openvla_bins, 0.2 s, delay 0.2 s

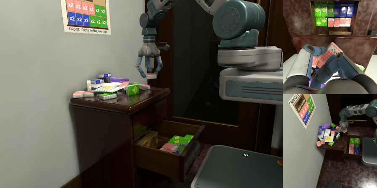R 42 -103 1013, 2 97 25, -97 8 -23, 38, tips 0 -28 158, -23 0 97, 0 29 158, 15 0 129. Base. Camera 793, -4 -97 -23

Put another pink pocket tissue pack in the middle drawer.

146 147 101 128 106 123 54 128 128 128 128 128 128 128 128 128 128 128 128 128 128 128
